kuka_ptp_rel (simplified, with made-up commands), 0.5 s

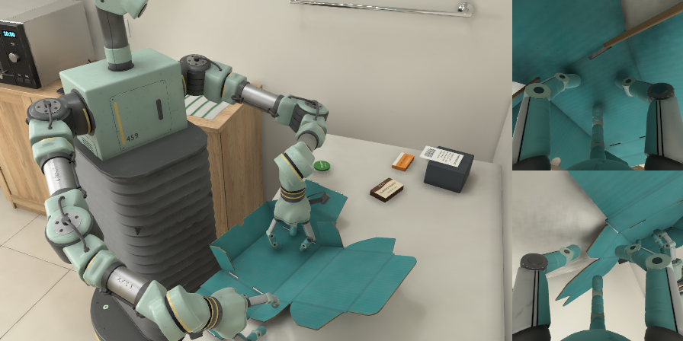R joints 75 21 -78 40 -76 82 41, 663 -75 50, 3 79 -62, -53 54 65, 56, tips 0 -36 147, 31 18 146, -31 18 146. L joints 74 31 -76 93 -143 118 29, 525 152 18, 0 0 -100, 99 15 0, 56, tips 0 36 147, 31 -18 147, -31 -18 147. Torso joints 252. Base. Camera 1152 -484 848, -64 53 -56, 65 76 -3

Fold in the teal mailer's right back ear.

R: PTP_REL {A1 3.02, A2 3.97, A3 -2.46, A4 19.45, A5 -4.29, A6 -8.40, A7 21.19}
R: GRIP(55.4)
L: PTP_REL {A1 -0.01, A2 0.03, A3 0.01, A4 0.06, A5 -0.01, A6 0.00, A7 0.02}
L: GRIP(58.9)
L: SET_middle({middle_x -0.4, middle_y -0.9, middle_z -1.3})
